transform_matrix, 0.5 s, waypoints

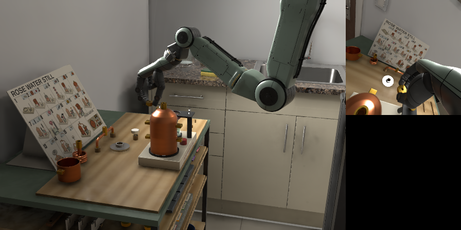R 562 -126 1057, 3 7 -100, 98 -22 1, 20, tips 19 37 148, 31 76 150, 8 77 150, -13 51 67. Base. Camera 137 1228 1504, 23 -91 -33, -97 -25 1
matrix: 0.215 0.976 0.025 0.562 0.974 -0.216 0.072 -0.126 0.075 0.009 -0.997 1.057; gripper: 0.020; thumb: 0.019 0.037 0.148; index: 0.031 0.076 0.150; middle: 0.008 0.077 0.150; ring: -0.013 0.051 0.067
base: 0.000 0.000 0.000

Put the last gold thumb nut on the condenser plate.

matrix: -0.023 1.000 0.001 0.458 0.997 0.023 0.076 -0.177 0.076 0.003 -0.997 1.060; gripper: 0.005; thumb: 0.020 0.051 0.144; index: 0.030 0.070 0.148; middle: 0.007 0.069 0.147; ring: -0.013 0.052 0.067
